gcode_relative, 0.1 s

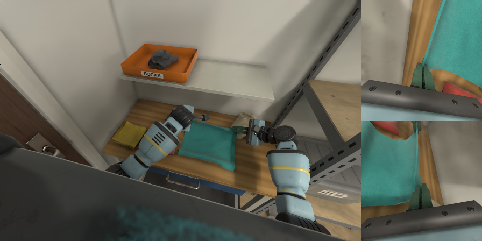R 590 -121 899, 45 74 -51, 70 7 71, 3. L 586 109 908, 67 0 -74, -74 1 -67, 3. Base. Head 15 47. Camera 85 21 1443, 66 18 -73, 26 -97 0

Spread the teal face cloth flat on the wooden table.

T1 G91 G1 X6.1 Y-0.1 Z-4.0 A0.0 B0.0 C0.0 S3.6
T2 G91 G1 X6.1 Y-0.2 Z-4.2 A0.0 B0.0 C0.0 S3.3
